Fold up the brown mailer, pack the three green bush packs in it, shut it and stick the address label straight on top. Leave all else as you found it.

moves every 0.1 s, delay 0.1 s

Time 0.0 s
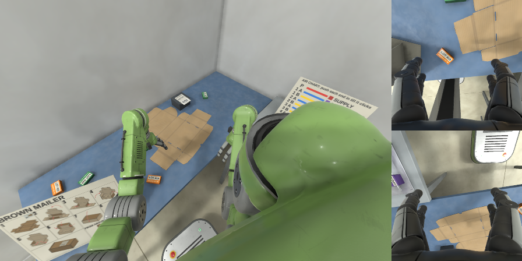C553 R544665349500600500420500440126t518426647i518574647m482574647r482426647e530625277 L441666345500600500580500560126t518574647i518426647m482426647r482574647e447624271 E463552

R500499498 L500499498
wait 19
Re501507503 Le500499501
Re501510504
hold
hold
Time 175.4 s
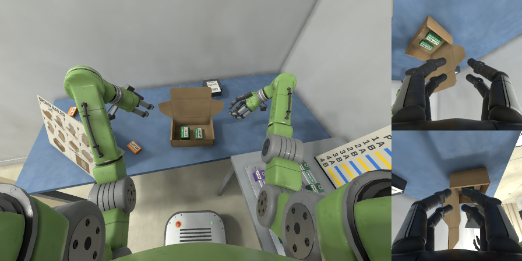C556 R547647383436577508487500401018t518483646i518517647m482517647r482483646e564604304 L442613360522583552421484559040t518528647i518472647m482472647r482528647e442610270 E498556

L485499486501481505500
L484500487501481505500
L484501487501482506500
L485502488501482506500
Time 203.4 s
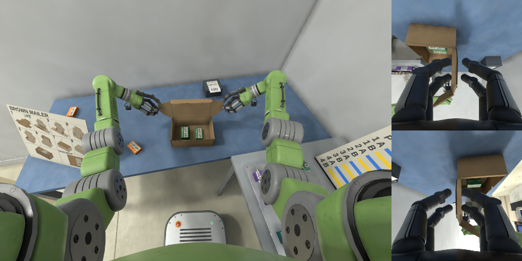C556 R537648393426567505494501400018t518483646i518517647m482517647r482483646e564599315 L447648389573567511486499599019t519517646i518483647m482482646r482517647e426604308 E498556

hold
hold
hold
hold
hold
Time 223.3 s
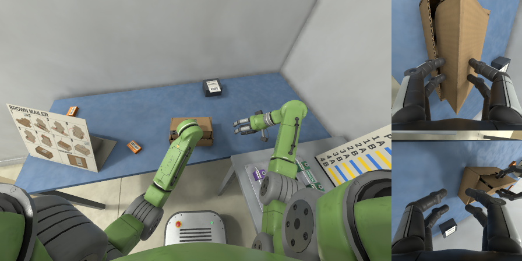C556 R553655360443579523418447478033t519475646i518524647m482525646r482475647e558610275 L492662360499582558498442582043t518530647i518470647m482470646r482530647e457634261 E498556

L499502499502500500500t500498501i500503500r500497500
R499500499500500500500
Lm500503500
hold
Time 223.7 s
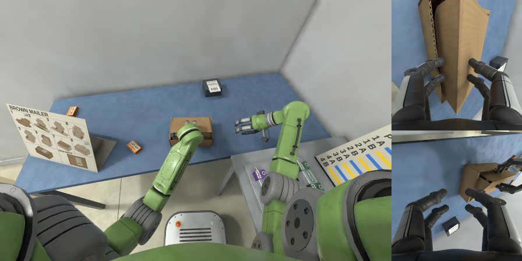C556 R554654360442578524418445481033t519475646i518524647m482525646r482475647e558610275 L492663360498580560498440580043t518529647i518470647m482470646r482530647e455635259 E498556

R502498500499503502500 L499500498498500500500t501504500i500498500m500497501r500503500
R507497501496509505500 L499501495493500500500t501509499i500493500m500492500r500507500
R511496502494514508500 L499500494489500499500t500509499i500492500m500491500r500508500
R512496503494515510500 L499499495487500499500t500507498i500492499r500507499
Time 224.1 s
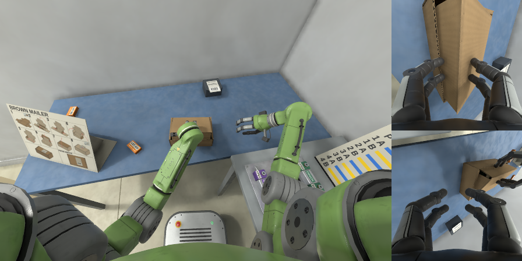C556 R556654360441576526420441490033t519475646i518524647m482525646r482475647e559610275 L492663359498584555498445584053t519535647i518467647m482466647r482534647e456634260 E498556

R513496502494515510500 L500498496487500500500t499502500i500496500m500497500
R513496502494515509500 L500497496487500500500t500499500i500499500r500502499
R512496502494516509500 L499497497487500500500t500499500i500502500m500502500r500499500
R512495502494516509500 L499497497486500500500t500493500i500510499m500510499r500489500
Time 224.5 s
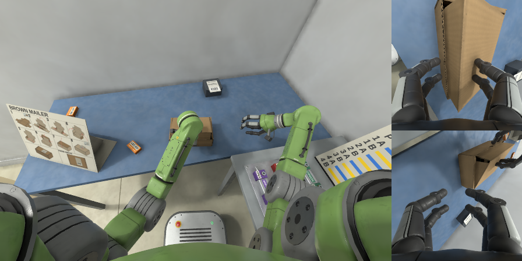C556 R562652362437570533429431513033t519475646i518524647m482525646r482475647e561609274 L492662357499592539498461592064t519541647i518461647m482462647r482541646e459630266 E498556

R512496501494515509500 L496499497487500500500
R512495502495515509500 L492500497490500499500t500492499i500508499
R509496501496512508500 L488502496492500499500t500494499i500506499m500505499r500490499
R503497499498506504500 L487502496493500500500i500502500m500502500
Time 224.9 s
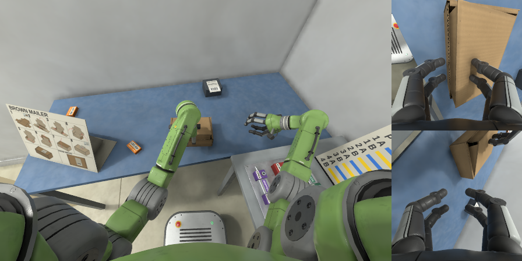C556 R567650363436565542444424533033t519475646i518524647m482525646r482475647e563608273 L490662355500597524498476597047t519534646i518471646m482471646r482534646e460626273 E498556

R500499499 L489504497494500500500t500497500i500502500m500502500r500493499
L494508498t500506501i500490501m500490501r500506501
L497511498r500509501
R499499499 L499511497r500511502
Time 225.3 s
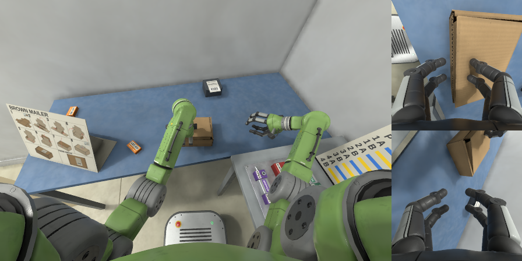C556 R567650363436564543447423535033t519475646i518524647m482525646r482475647e563608273 L487665354500599517498483598049t519534646i518469646m482469646r482532646e459625275 E498556

L499510497r500509501
L500511497
L499509498
L499505499
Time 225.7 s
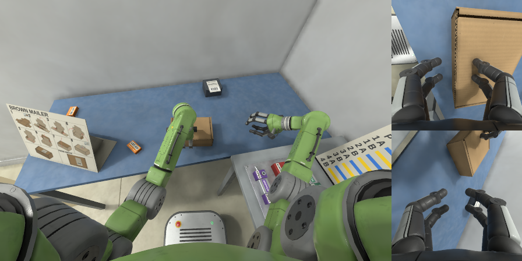C556 R567650363436564543447423535033t519475646i518524647m482525646r482475647e563608273 L487669354500598517498483598059t519537647i518463646m482463646r482540647e459626274 E498556

L498492501r500501500
L496474503499500499500
L489464511498500496500r500498500
L478470520496500492500r500497500
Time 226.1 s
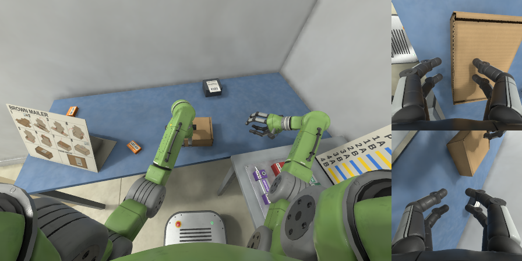C556 R567650363436564543447423535033t519475646i518524647m482525646r482475647e563608273 L486663355501599517498483599059t519538647i518463646m482462646r482541647e459625274 E498556

L469479527495501490500r500496500
L466484531495501489500
L466486531495501488500
L466486531495501488500
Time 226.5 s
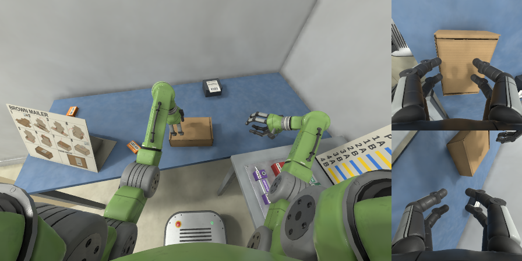C556 R567650363436564543447423535033t519475646i518524647m482525646r482475647e563608273 L474655366515598509497491600059t519538647i518463646m482462646r482538647e455618285 E498556

L466486530495501488500
L466486530495501488500
L473489523497500491500
L486493511499500496500
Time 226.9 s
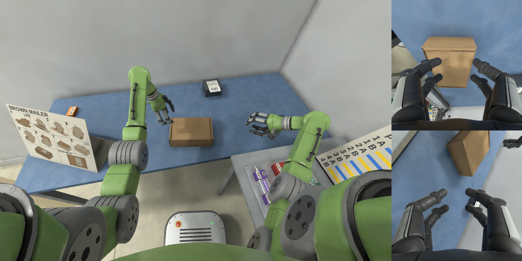C556 R567650363436564543447423535033t519475646i518524647m482525646r482475647e563608273 L461650379532595501498500600059t519538647i518463646m482462646r482538647e446607300 E498556

L496498501
hold
L501499498
hold
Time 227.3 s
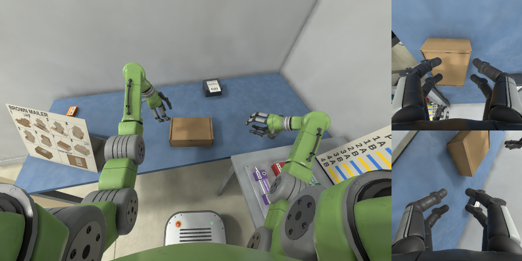C556 R567650363436564543447423535033t519475646i518524647m482525646r482475647e563608273 L459649380534594500498500600059t519538647i518463646m482462646r482538647e443604304 E498556

hold
R499500501 L501500500
hold
R499499499
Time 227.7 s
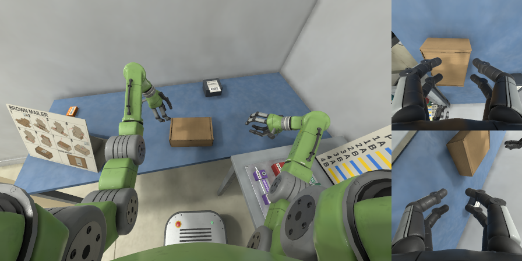C556 R567650363436564542447423535033t519475646i518524647m482525646r482475647e564608273 L459649380534594501498500600059t519538647i518463646m482462646r482538647e444605304 E498556

hold
hold
B501501500
B508506497
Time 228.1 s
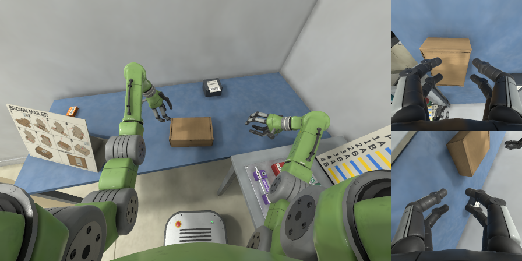C556 R567650363436564543447423535033t519475646i518524647m482525646r482475647e563608273 L459649380534594501498500600059t519538647i518463646m482462646r482538647e444605304 E498556

B519515492
B531524487
B537530485
B537529485
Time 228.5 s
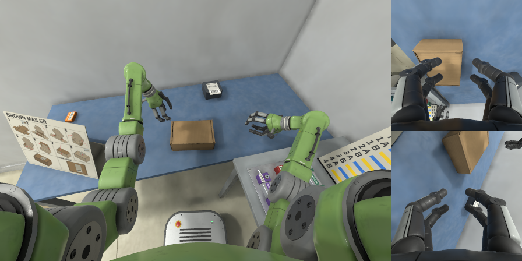C556 R566650365436564543447423535033t519475646i518524647m482525646r482475647e563608274 L458648382533594501498499600059t519538647i518463646m482462646r482538647e443605304 E498556

B528522489
B515511494
hold
hold
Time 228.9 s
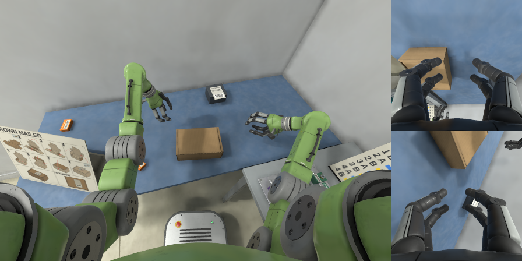C557 R569650361437565542446424536033t519475646i518524647m482525646r482475647e566608269 L461650378534594500498501600059t519538647i518463646m482462646r482538647e447604300 E498556

hold
hold
hold
hold
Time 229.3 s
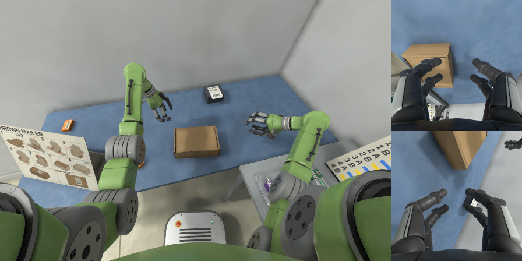C556 R567650364436564543447423535033t519475646i518524647m482525646r482475647e562608274 L459648381534594501498500600059t519538647i518463646m482462646r482538647e442605306 E498556

hold
hold
hold
hold
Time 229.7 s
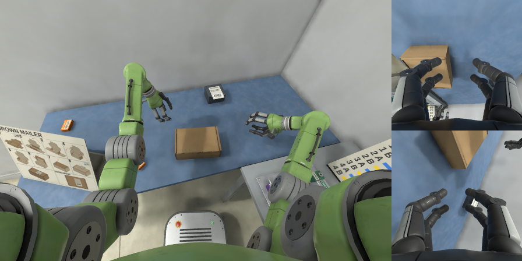C556 R567650363436564543446423535033t519475646i518524647m482525646r482475647e564608272 L460649380534594501498500600059t519538647i518463646m482462646r482538647e444605303 E498556

R489504517502504502500e498500505 L507499480500499500500
R478510535504509504500e495507508 L514500462500497500500
R472512543505511505500 L518500451500496499500
R473512541506512505500 L517499453500497499500
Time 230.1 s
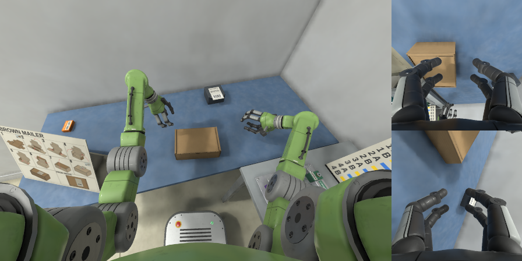C556 R562655372437560549452420537033t519475646i518524647m482525646r482475647e563610274 L463650370534594502495499600059t519538647i518463646m482462646r482538647e445609296 E498556

R473510541507512504500 L511498469
R473511542506512504500 L504500487
R473512543506512505500 L500501498498500500500
R473512544506512505500
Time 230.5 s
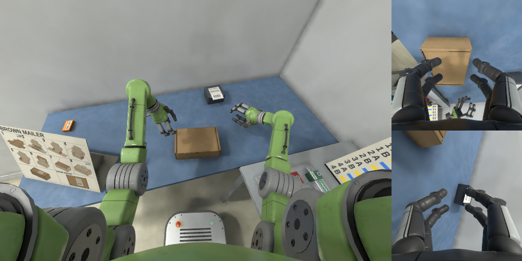C556 R551659391442552563464414537033t519475646i518524647m482525646r482475647e559615280 L467650361534594504493499600059t519538647i518463646m482462646r482538647e447613285 E498556

R473512543506512505500
R473511542507512504500
R476512539507514504500
R480513536507515505500
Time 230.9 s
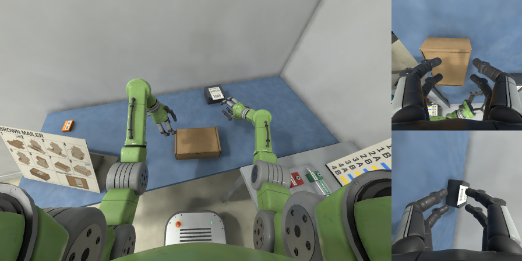C556 R540664409449542575475409534033t519475646i518524647m482525646r482475647e556618287 L467650360534594502493500600059t519538647i518463646m482462646r482538647e447613284 E498556

R487513530508516505500
R495514523508517503500
R501514517508518503500
R504513512507517503500
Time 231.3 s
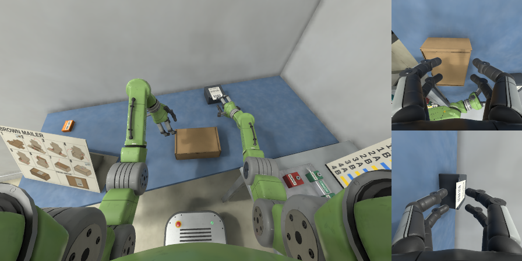C556 R537670422465531588488405529033t519475646i518524647m482525646r482475647e552623293 L467650360534594502493500600059t519538647i518463646m482462646r482538647e447613284 E498556

R503509505504511501500
hold
R500499499
hold
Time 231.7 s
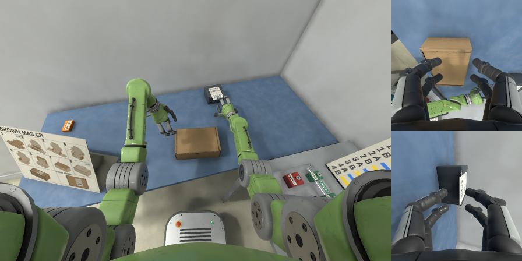C556 R538673424476526594493403525033t519475646i518524647m482525646r482475647e549628294 L467650360534594502493500600059t519538647i518463646m482462646r482538647e447613284 E498556

L500499499
hold
R500498499
L499499499
R500498499
hold
